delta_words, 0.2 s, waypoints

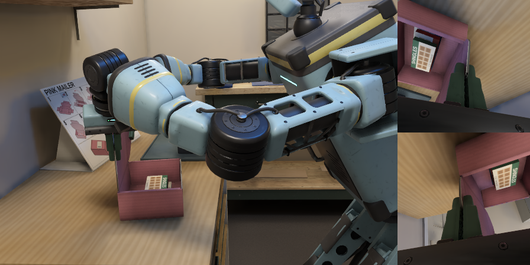R -213 316 1215, -8 76 -64, 99 0 -12, 2. L -198 283 926, -8 93 36, -98 0 -22, 2. Base. Camera 457, -1 25 97, 100 4 0

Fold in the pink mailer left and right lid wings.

R right 10 down 5 near 5 cw 14 close 2 L right 8 down 2 away 4 ccw 14 close 2 B499500500
